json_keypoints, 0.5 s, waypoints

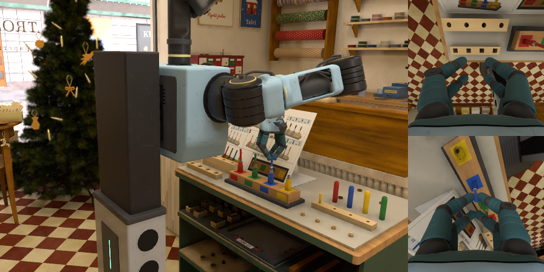R 408 -20 149, -2 2 -100, -92 40 3, 3, tips 19 -10 131, 19 9 132, -19 4 131, -19 -8 131. L 371 281 195, 0 -1 -100, 0 -100 1, 30, tips 18 23 131, 19 -23 131, -19 -23 131, -19 23 131. Base. Camera -482 -802 481, 60 77 -23, 79 -61 1
{"right": {"points": [410.9, -22.2, 268.6, 418.4, -24.3, 148.3, 397.7, -15.2, 149.0], "thumb": [18.6, -9.6, 131.3], "index": [18.6, 9.2, 132.2], "middle": [-18.6, 4.4, 130.7], "ring": [-18.6, -7.6, 130.8]}, "left": {"points": [370.8, 282.2, 314.6, 370.8, 256.3, 194.7, 370.7, 306.4, 194.4], "thumb": [18.1, 23.0, 130.6], "index": [18.6, -23.3, 131.1], "middle": [-18.6, -22.6, 131.3], "ring": [-18.6, 22.8, 131.2]}, "base": [0.0, 0.0, 0.000]}

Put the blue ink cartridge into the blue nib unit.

{"right": {"points": [411.1, -22.8, 259.3, 417.3, -24.2, 139.0, 399.0, -16.2, 139.7], "thumb": [18.6, -3.4, 129.1], "index": [18.6, -1.6, 127.8], "middle": [-18.6, -3.0, 126.9], "ring": [-18.6, -1.1, 128.1]}, "left": {"points": [370.7, 281.2, 314.6, 370.7, 255.9, 194.5, 370.7, 306.8, 194.6], "thumb": [18.1, 23.8, 130.5], "index": [18.6, -23.3, 131.2], "middle": [-18.6, -22.4, 131.2], "ring": [-18.6, 23.1, 131.2]}, "base": [-0.1, -0.1, 0.000]}
